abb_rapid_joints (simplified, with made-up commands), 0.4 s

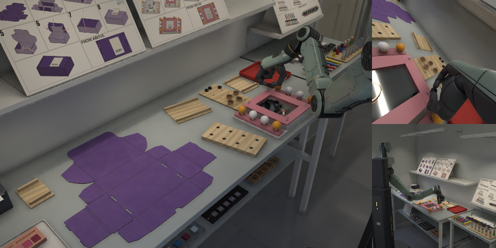R joints 84 38 78 37 -101 -63, 276 -601 865, 2 -1 -100, 99 -15 2, 4, tips 22 39 128, 24 71 130, 8 53 79, -13 50 70. Torso joints 561. Base. Camera 459 813 1623, 11 -82 -57, -99 -12 -2
MoveAbsJ [83.6,38.0,77.8,37.3,-101.4,-62.8], v10, fine, tool0;
g_MoveTo 4.5;
Set_thumb [22.0,38.6,128.1];
Set_index [24.2,71.1,129.7];
Set_middle [8.2,53.3,78.8];
Set_ring [-13.5,49.6,70.4];
Set_torso [560.8];
Set_base [0.0,0.0,0.0];

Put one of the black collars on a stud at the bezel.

MoveAbsJ [83.6,37.0,77.8,37.2,-100.7,-63.4], v30, fine, tool0;
g_MoveTo 0.7;
Set_thumb [22.3,41.0,127.3];
Set_index [24.0,69.1,128.9];
Set_middle [8.2,52.5,79.2];
Set_ring [-13.5,49.4,71.0];
